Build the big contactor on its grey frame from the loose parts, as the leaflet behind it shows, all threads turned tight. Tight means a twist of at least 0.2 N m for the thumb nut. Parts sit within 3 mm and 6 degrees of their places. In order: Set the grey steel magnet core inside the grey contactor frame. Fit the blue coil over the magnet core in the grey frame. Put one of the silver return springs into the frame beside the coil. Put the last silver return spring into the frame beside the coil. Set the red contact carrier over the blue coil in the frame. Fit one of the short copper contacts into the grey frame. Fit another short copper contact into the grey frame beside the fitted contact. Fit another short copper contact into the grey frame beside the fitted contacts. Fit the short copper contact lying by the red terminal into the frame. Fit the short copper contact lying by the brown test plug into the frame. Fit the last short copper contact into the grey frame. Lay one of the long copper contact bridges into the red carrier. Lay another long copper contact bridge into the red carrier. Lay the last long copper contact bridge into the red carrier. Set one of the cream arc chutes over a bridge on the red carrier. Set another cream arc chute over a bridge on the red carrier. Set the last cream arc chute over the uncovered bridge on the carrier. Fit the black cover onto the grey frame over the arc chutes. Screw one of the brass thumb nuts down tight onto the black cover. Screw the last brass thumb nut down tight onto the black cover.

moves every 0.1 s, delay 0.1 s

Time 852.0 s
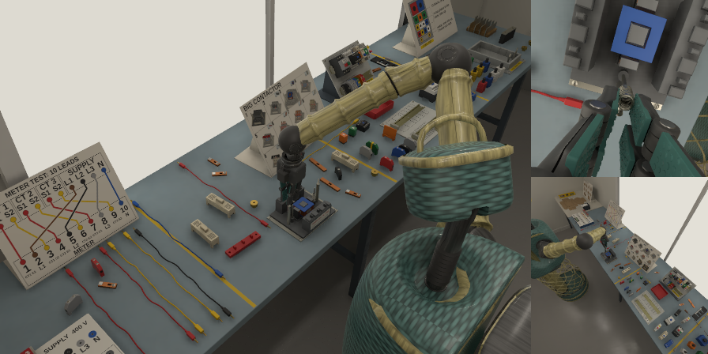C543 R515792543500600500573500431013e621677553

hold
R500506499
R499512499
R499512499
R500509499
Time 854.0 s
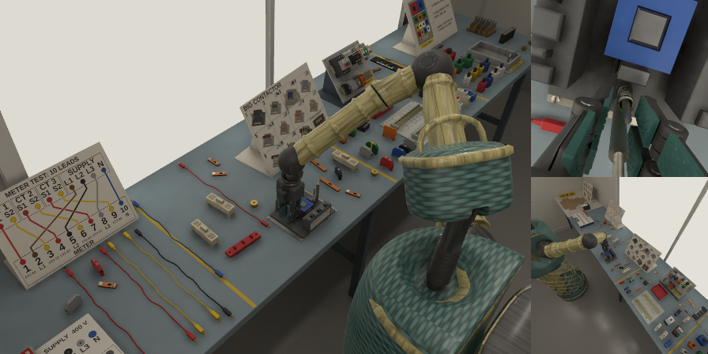C543 R515813543500600500573500431020e612684557

hold
R500499499
hold
hold
R500491500
R500481500
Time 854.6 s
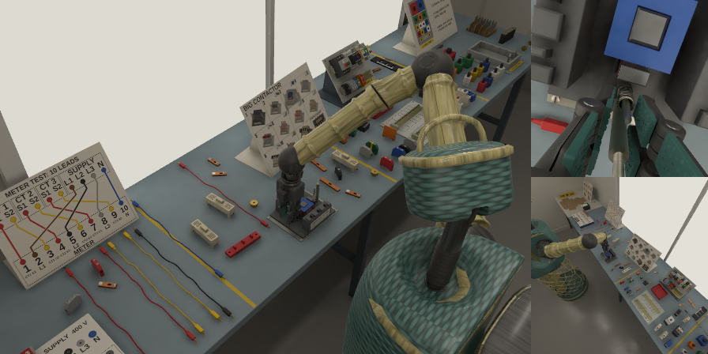C543 R515811543500600500573500431020e613683557

R500468499e514488494
R500461499e517487493
R499459499e516486492
R497463498500500500540e511487492
R487470493500500499540e497487493
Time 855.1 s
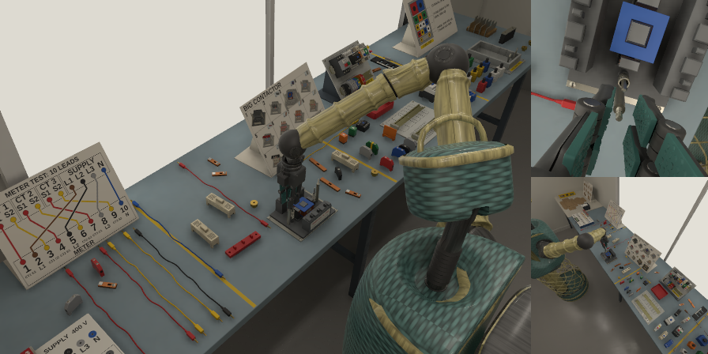C543 R515792543499600500573501431023e621676553

R476478487500501499540
R461487480500502500540
R451495474500502500529e448490493
R449505472500502500500e441497493
R452514474500503500500e443502493
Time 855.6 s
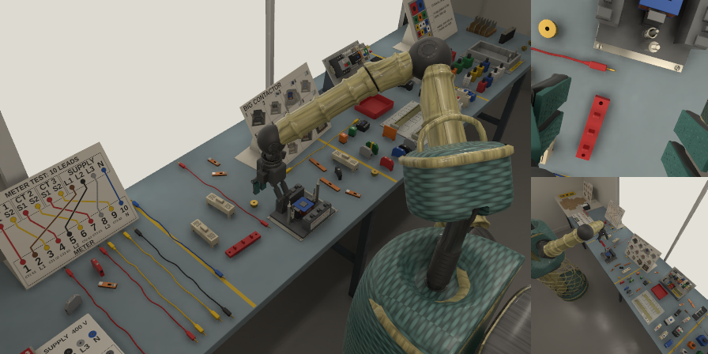C543 R494786531501600500570500429090e599671549

R462523480e451507494
R473529485499502501500e461511497
R484530491499502501500e473512500
R493527496e483511502
R498520499e491509503
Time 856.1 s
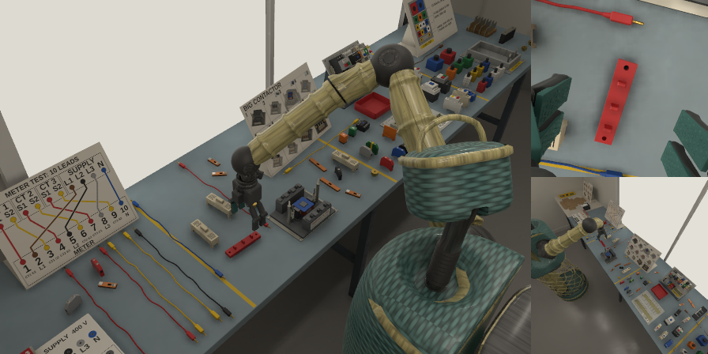C543 R481800524501600500568499426090e579676547

R500513500e495506502
R500506500e498503501
Re500501500
hold
hold
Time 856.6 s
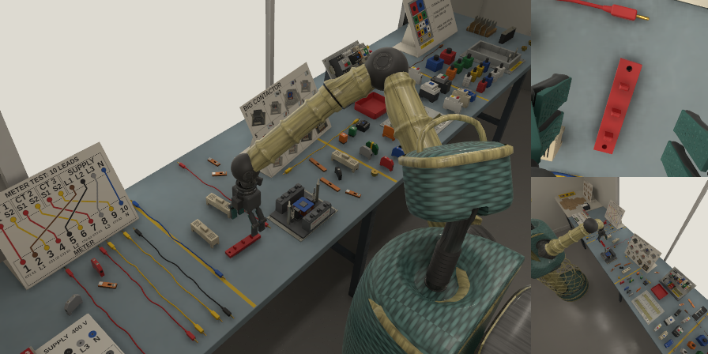C543 R481804524500600500568499427091e578677548

R498504497500500500460
R495510493501500500460
R491516490501500500460
R490521489500500500471e481511499
R493524492e484514502
